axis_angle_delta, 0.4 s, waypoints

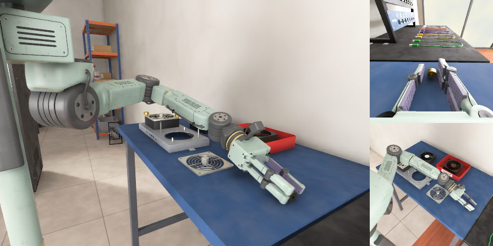R 515 -421 26, -25 -92 -31, -97 26 1, 31. Base. Camera 95 -542 255, 68 70 -24, 72 -69 1

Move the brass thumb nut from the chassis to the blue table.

position: 0.2 0.8 1.4; rotation: 0.98 -0.22 -0.02 2.5; gripper: 3.2
base: 0.0 0.0 0.0
